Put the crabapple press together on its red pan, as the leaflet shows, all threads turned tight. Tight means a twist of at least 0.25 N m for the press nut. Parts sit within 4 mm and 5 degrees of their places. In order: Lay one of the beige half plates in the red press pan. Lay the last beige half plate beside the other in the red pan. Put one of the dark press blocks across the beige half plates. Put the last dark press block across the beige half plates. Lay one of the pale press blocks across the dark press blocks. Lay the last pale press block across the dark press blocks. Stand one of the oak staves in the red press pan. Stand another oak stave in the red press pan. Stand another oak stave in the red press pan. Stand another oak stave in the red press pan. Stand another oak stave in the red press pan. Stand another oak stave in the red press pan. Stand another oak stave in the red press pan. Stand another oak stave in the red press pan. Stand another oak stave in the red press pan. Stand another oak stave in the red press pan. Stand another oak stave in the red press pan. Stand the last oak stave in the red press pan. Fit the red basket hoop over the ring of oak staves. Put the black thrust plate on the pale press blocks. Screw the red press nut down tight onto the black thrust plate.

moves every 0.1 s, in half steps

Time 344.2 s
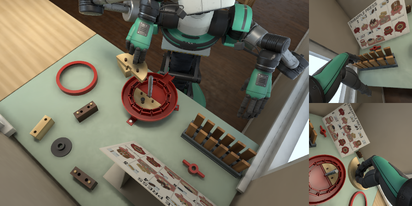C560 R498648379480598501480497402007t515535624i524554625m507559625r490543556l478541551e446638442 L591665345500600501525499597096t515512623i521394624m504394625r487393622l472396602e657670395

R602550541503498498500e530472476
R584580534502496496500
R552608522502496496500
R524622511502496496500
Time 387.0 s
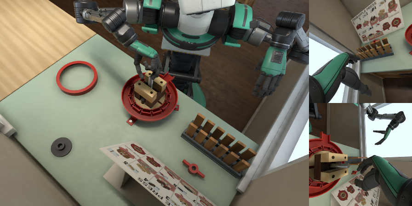C560 R504660368502583445600498502025t515527624i524566625m506567625r490540566l479539559e435657450 L605658364500600500525499597096t515512623i521394624m504394625r487393622l472396602e672664411

R545512467515564498500l500500501e521468463
R542516466514564496500r500501500e526464459
R542518466516566495500e534462452
R541516467515566493500e540458451
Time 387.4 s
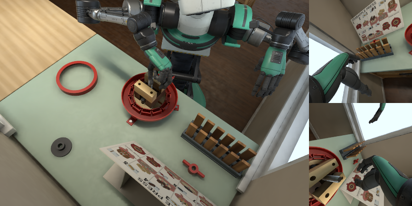C560 R513663361481590460589498455025t515527624i524567625m506567626r490540566l479539560e441649441 L605658364500600501525499597096t515512623i521394624m504394625r487393622l472396602e672664411

R541518467513564491500e544460450 L501500502
R538516466511564491500e548460453
R538518466510564489500e553464452
R538518466509564487500e555470453
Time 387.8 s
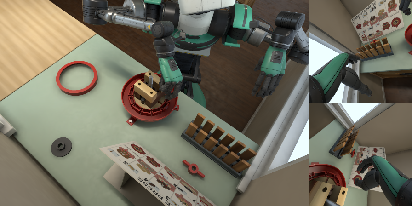C560 R521666354474594479558499419025t515527624i524567625m506567626r490541566l479539560e452641431 L605659364500600501525499597096t515512623i521394624m504394625r487393622l472396602e672664411

R536520467507566486500e561472454
R538518466506566484500e566474455
R538516466504564483500
R538518466501564483500
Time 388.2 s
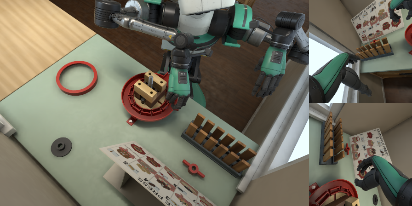C560 R530670348479598497513499401025t515527624i524567625m506567626r490541566l479539560e466635421 L605659364500600501525499597096t515512623i521394624m504394625r487393622l472396602e672664411

R540520465499564484500
R543520463498564485500
R545520462495562484500e583496466
R549522462493562485500
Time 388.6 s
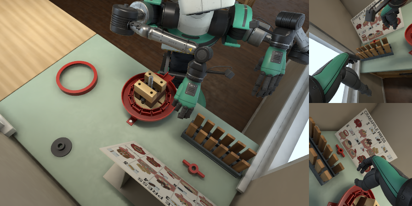C560 R539675340491600503466500406025t515527624i524567625m506567626r490541566l479539560e482635412 L605659364501600501525499597096t515512623i521394624m504394625r487393622l472396602e672664411

R551522461491560487500
R543526468494546490500
R528526480494522494500
R512522490496506498500
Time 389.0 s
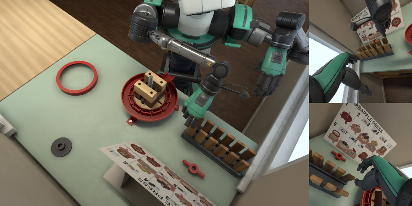C560 R548680333499600501438500422025t515527624i524567625m506567626r490541566l479539560e498638407 L606659364500600501525499597096t515512623i521394624m504394625r487393622l472396602e672664411

R502512496
R502506499500500500500
hold
hold
